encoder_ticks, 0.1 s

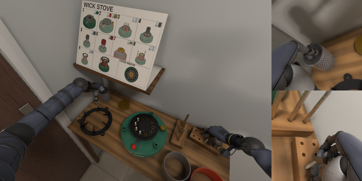R joints 10 54 -35 90 66 -31 -19, 496 -322 70, 8 5 -100, 85 51 10, 7, tips 17 31 106, 18 63 107, 6 44 73, -10 40 66, -22 40 59. L joints 37 40 -39 72 42 -50 16, 644 347 132, 0 0 -100, -100 4 0, 94, tips 15 8 124, 24 -102 126, 6 -102 126, -10 -40 66, -22 -39 60. Torso joints 827. Base. Camera 129 14 770, 68 12 -72, 18 -98 0
2162,2666,1653,3076,2803,1699,1828,7,17,31,106,18,63,107,6,44,73,-10,40,66,-22,40,59,2464,2508,1606,2865,2524,1475,2230,94,15,8,124,24,-102,126,6,-102,126,-10,-40,66,-22,-39,60,827,0,0,2048

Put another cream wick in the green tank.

2163,2655,1646,3056,2812,1710,1807,5,17,33,105,18,61,106,6,44,72,-10,40,64,-21,40,58,2463,2508,1606,2865,2524,1474,2230,94,15,8,125,24,-101,126,6,-102,125,-11,-40,66,-21,-39,60,827,0,0,2048
